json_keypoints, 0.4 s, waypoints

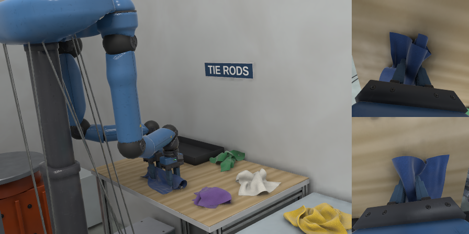R 351 -66 878, 0 0 -100, -100 2 0, 27. L 354 72 878, 0 0 -100, 100 -2 0, 27. Base. Camera -632 -1452 1544, 58 78 -22, 79 -61 -9
{"right": {"points": [351.7, -65.1, 998.2, 375.2, -66.0, 878.1, 327.8, -65.3, 878.2]}, "left": {"points": [354.1, 72.5, 998.0, 377.5, 71.7, 877.9, 330.4, 72.8, 878.0]}, "base": [0.0, 0.0, 0.000]}

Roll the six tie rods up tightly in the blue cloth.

{"right": {"points": [349.8, -64.7, 997.7, 371.7, -65.5, 878.0, 330.9, -64.7, 877.5]}, "left": {"points": [355.2, 73.2, 998.0, 387.8, 72.0, 878.4, 325.7, 73.3, 877.6]}, "base": [0.5, 0.2, 0.000]}
